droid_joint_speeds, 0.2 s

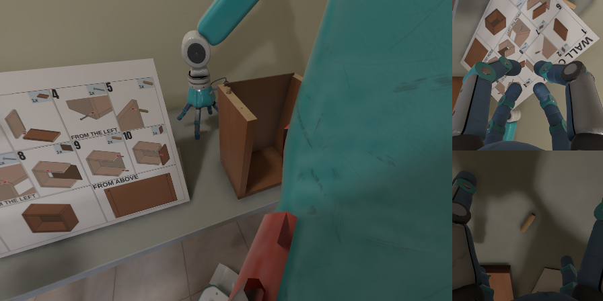R joints 61 69 -100 92 83 -47 -69, 407 -421 37, 0 -1 -100, -31 95 -1, 126, tips 0 -70 124, 90 0 114, 0 72 124, -89 0 115. L joints 61 57 -46 125 72 -74 -62, 441 128 341, 38 -44 -82, 76 65 0, 23, tips 0 18 123, 18 0 123, 0 -18 123, -18 0 123. Torso joints 577. Base. Head -60 45. Camera 117 -70 354, 36 -61 -71, -86 -51 0

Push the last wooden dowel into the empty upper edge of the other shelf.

[0.00, -0.01, 0.00, 0.00, 0.00, 0.00, -0.04, 0.02, 0.000, 0.039, -0.002, 0.013, 0.000, -0.011, 0.000, -0.028, -0.003, -0.016, 0.000, -0.017, 0.00, 0.00, 0.00, 0.00, 0.00, 0.00, 0.00, 0.81, 0.000, 0.000, 0.000, 0.000, 0.000, 0.000, 0.000, 0.000, 0.000, 0.000, 0.000, 0.000, 0.000, 0.000, 0.000, 0.00, 0.00, 0.00]
